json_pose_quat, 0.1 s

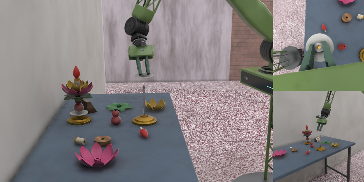R 745 12 989, 3 60 -80, 100 -4 1, 25. Base. Camera 1171 1495 1333, -24 -93 -26, -97 26 -2
{"arm": {"position": [0.745, 0.012, 0.989], "rotation": [0.216, -0.683, -0.659, -0.228], "gripper": 0.025}, "base": [0.000, 0.000, 0.000]}

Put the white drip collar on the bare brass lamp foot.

{"arm": {"position": [0.745, -0.004, 0.987], "rotation": [0.216, -0.683, -0.660, -0.227], "gripper": 0.021}}
